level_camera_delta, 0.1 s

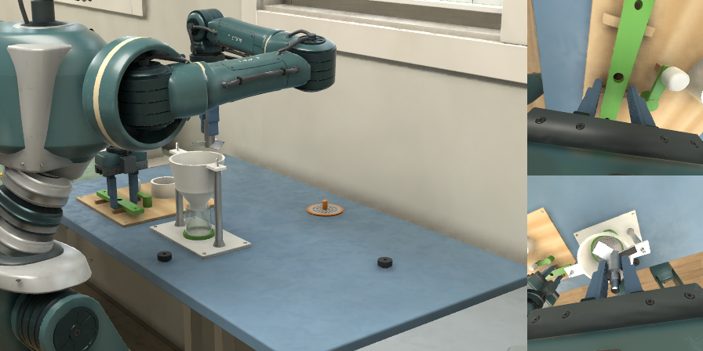R -114 414 1744, 1 100 -1, 50 -1 -87, 21. L -327 628 1923, 1 100 0, 81 0 59, 39. Base. Camera 658, 0 28 96, 100 1 0

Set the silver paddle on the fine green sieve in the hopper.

R472531510501500500479 L500501500500500500501 B500500500
